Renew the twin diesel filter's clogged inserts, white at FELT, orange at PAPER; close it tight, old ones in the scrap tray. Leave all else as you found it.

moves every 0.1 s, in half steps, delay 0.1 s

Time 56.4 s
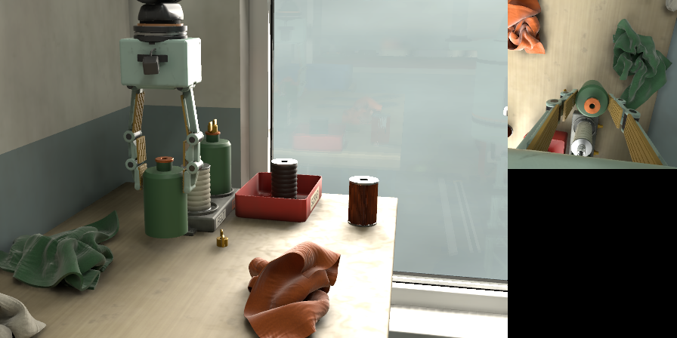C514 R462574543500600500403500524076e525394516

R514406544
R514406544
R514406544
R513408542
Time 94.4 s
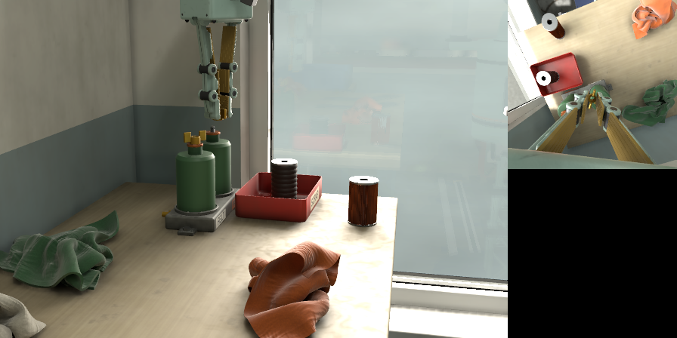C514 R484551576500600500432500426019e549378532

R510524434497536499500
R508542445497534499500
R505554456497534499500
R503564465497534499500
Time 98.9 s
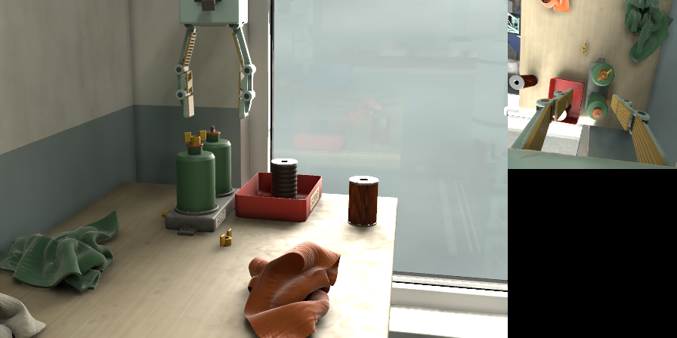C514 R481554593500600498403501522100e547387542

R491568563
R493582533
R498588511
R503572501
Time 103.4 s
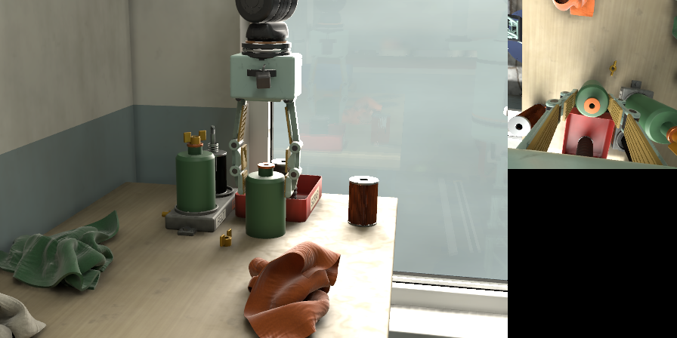C514 R507585563500600500403500523076e541390539

hold
hold
hold
R500496500
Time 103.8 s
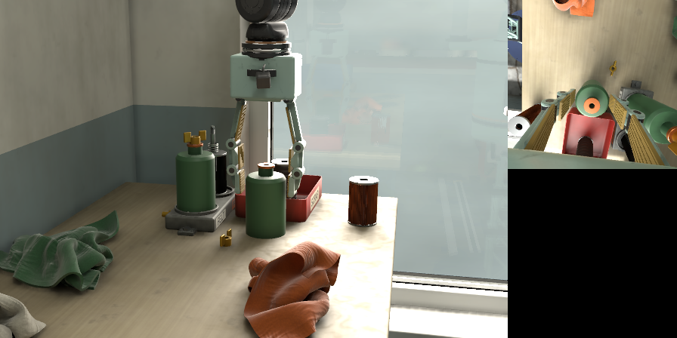C514 R507585563500600499403500523088e541390539

R500476500
R501450502500500500492
R499422503
R493410512
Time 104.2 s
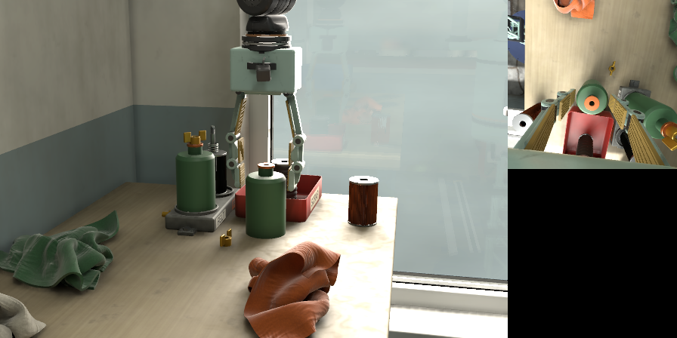C514 R507580563500600500403500523088e544387537

R478416533
R464434559
R451460579
R445480588
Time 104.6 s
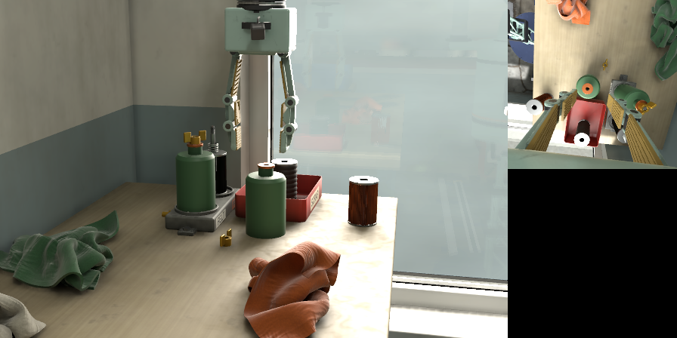C514 R503563570499600500403499523080e552377534

R441498593
R442510594
R443516593
R442522592
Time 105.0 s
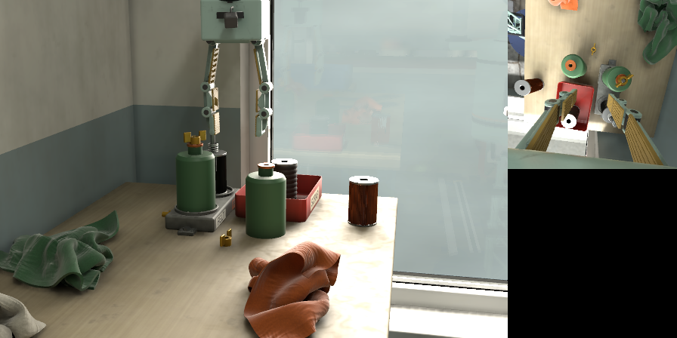C514 R491561588501600498403501523080e549385542

R448536581
R457552566
R474572541
R489582516
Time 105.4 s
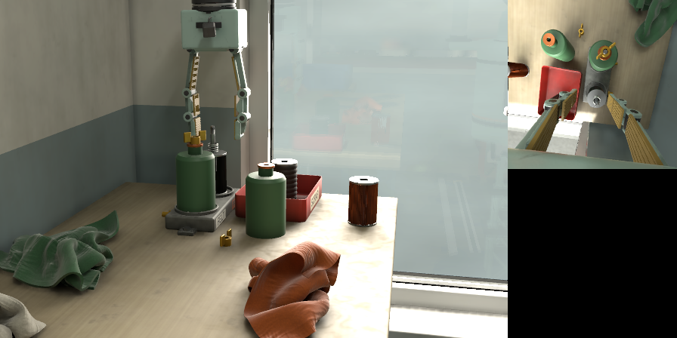C514 R481567605501600498403502523080e543399552

R499572503
R500548500
R500524500
hold
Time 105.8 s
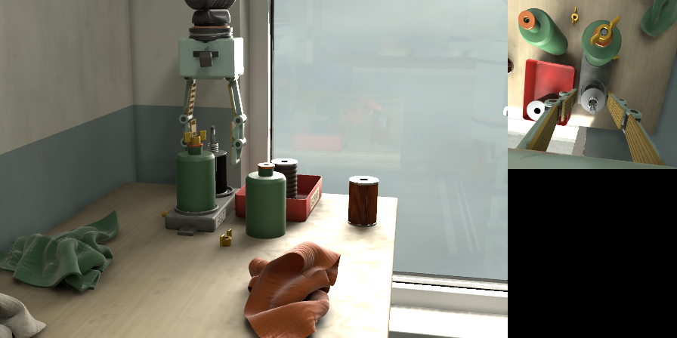C514 R480581607501600499403501523080e539409556

hold
hold
R500500500500500500473
hold
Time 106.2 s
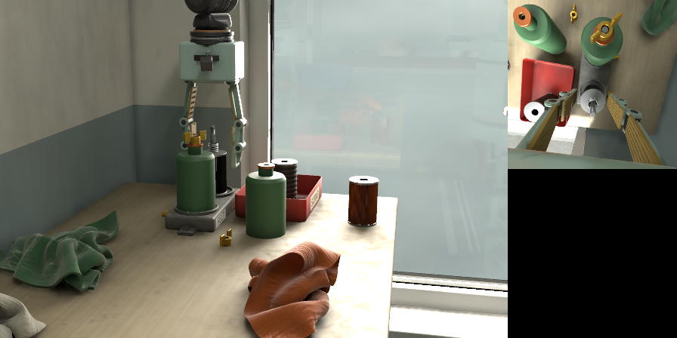C514 R480582607500600499403500523080e539409556

hold
hold
hold
hold
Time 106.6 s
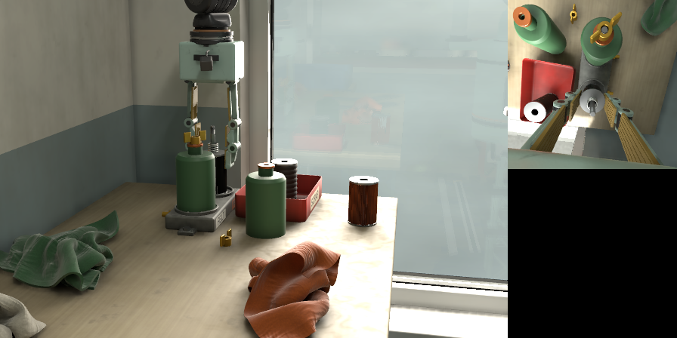C514 R479582607500600499403500523057e539409556

R502486499
R502460499500500500495
R502428499
R502402499
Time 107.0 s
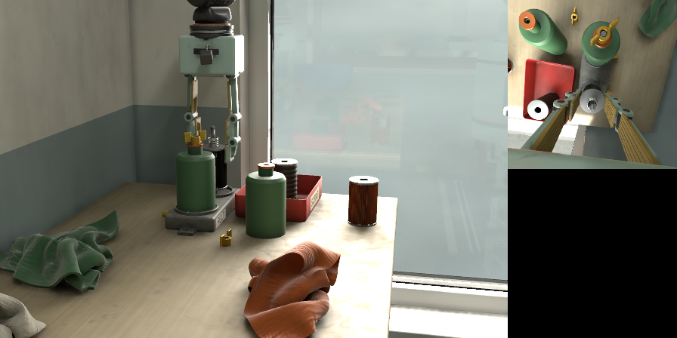C514 R479577607500600500403500523057e540407555

R500390500
R501382502
R501384502
R503388501
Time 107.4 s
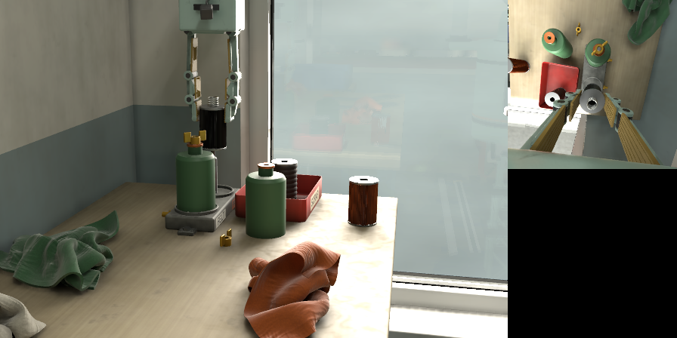C514 R480554607499600500403499523057e547393549

R514402496
R537424488
R561466480
R570514476
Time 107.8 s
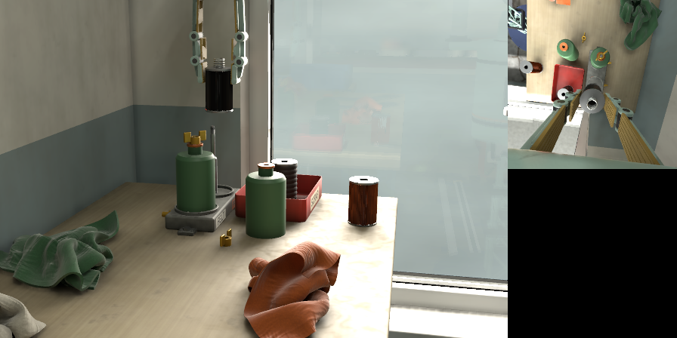C514 R485536605499600500403499523057e555381543

R568558476
R561584477
R557594478
R556598480
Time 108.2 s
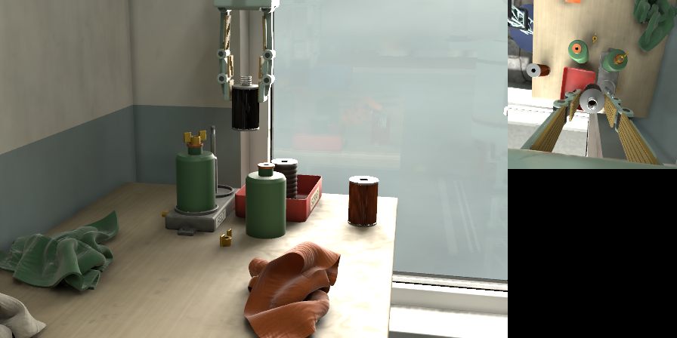C514 R499548600499600500403499523057e559378544

R555594482
R552588481
R543572482
R532552487
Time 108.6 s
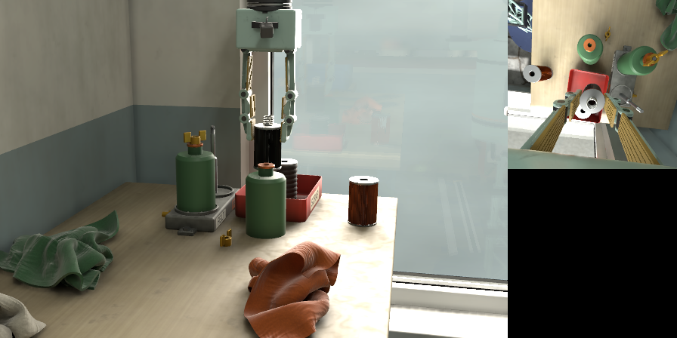C514 R510568596499600499403499523057e557384550

R519526493
R508510497
hold
hold
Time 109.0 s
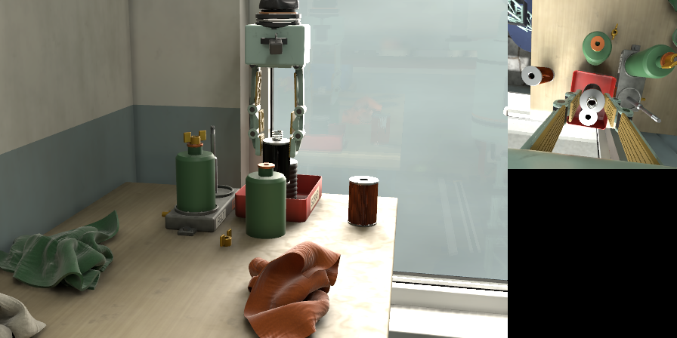C514 R513573595500600499403500523057e556387552

hold
R500518500
R500536500
R498556501
R499560498
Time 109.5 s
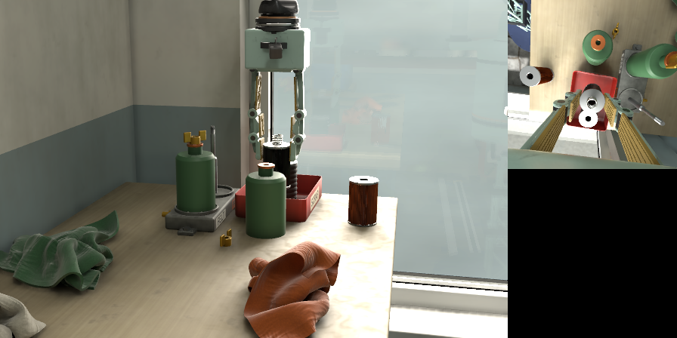C514 R513576595500600499403500523057e555390554

R499550498
R500536500
R500518500
R500512500
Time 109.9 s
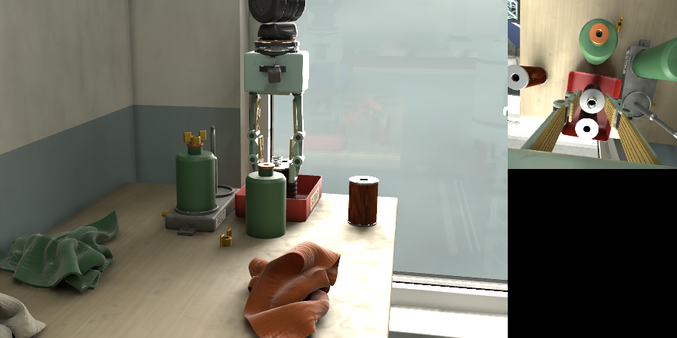C514 R513587595500600499403500523057e551397558

hold
hold
R500502500
hold
